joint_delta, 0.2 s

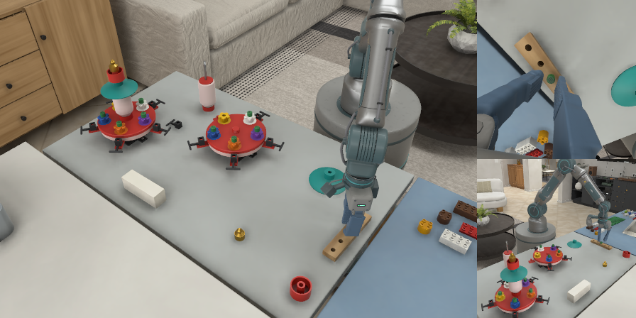R joints -24 28 109 -1 42 -102, 520 210 797, 0 0 -100, -80 -60 0, 25. Torso joints 35. Base. Camera 1216 465 1640, -56 -49 -67, -64 77 -3

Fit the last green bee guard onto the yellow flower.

R500509503500487501500 B500500500
